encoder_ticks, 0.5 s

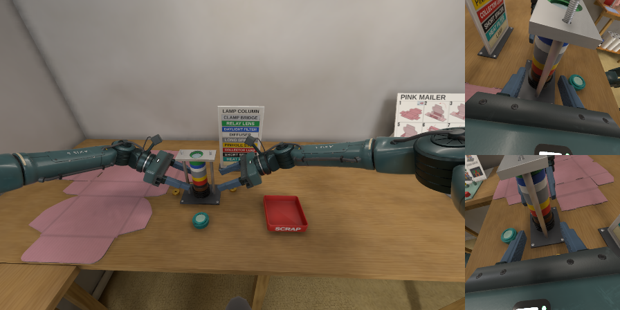R joints 95 23 -120 76 2 37 -98, 534 46 74, 0 89 -45, 100 1 0, 65. L joints 91 48 -112 75 -14 58 -99, 535 157 73, 0 -89 -46, -100 0 -1, 62. Torso joints 353. Base. Camera 118 2 449, 83 2 -56, 3 -100 0
3132,2307,681,2914,2067,2465,931,65,3081,2591,770,2899,1893,2712,921,62,353,0,0,2048

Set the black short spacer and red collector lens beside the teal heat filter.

3131,2307,681,2913,2067,2465,930,65,3074,2563,780,2927,1886,2654,947,37,353,0,0,2048
